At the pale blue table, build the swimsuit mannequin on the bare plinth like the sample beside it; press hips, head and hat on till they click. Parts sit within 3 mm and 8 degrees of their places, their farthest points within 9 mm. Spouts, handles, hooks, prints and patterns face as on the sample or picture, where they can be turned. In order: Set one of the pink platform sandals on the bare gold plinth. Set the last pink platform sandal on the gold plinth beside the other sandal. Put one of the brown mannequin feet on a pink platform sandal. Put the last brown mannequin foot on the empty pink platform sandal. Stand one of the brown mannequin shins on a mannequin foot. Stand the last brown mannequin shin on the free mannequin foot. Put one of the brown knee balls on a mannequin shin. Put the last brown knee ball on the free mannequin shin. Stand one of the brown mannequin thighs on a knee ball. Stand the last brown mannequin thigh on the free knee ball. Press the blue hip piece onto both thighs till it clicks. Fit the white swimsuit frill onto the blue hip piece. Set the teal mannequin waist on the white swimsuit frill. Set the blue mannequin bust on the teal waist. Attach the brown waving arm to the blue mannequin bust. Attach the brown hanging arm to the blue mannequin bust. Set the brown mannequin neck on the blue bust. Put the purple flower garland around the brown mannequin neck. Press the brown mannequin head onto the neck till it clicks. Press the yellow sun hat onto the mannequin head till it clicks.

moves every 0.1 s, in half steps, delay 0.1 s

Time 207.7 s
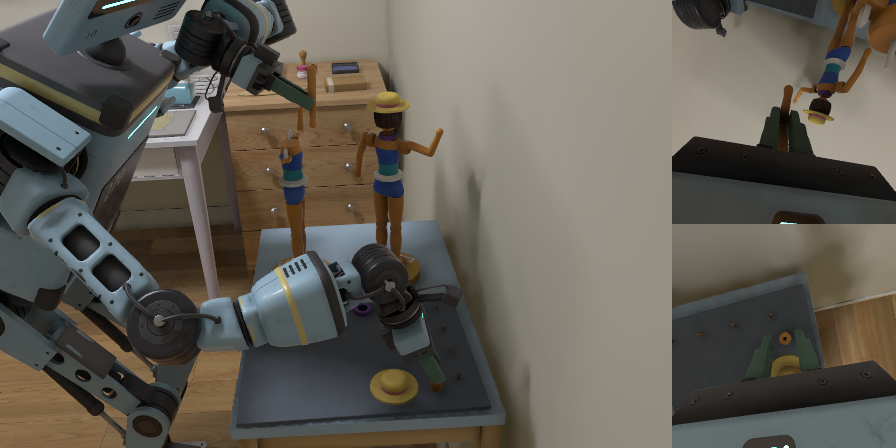C529 R534674433542591500502500400030e436631416 L488582502584551484510514598013e463560584

L462586500e499504482
L463582508500500500500e504516485
L466582514e502510488
L466578518e500506486
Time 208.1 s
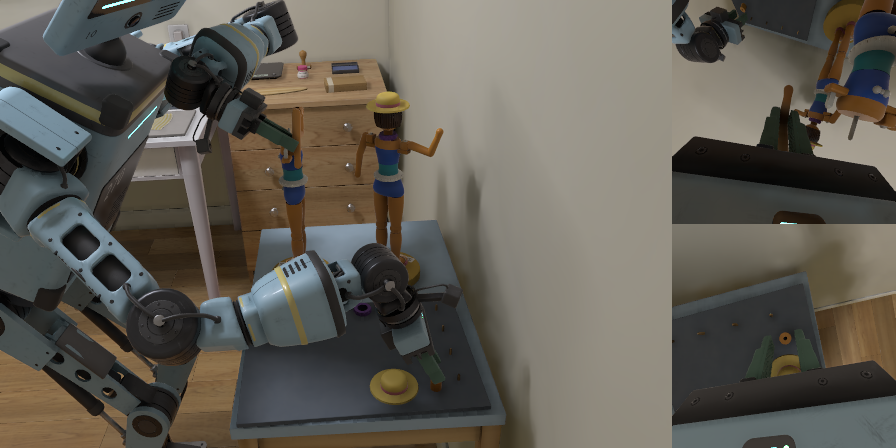C529 R534674433542591500502500400030e436631416 L479602501584551483511514598013e464564580

L470566515e502510486
L476552512e497498482
L485534508e496490488
Le497496492
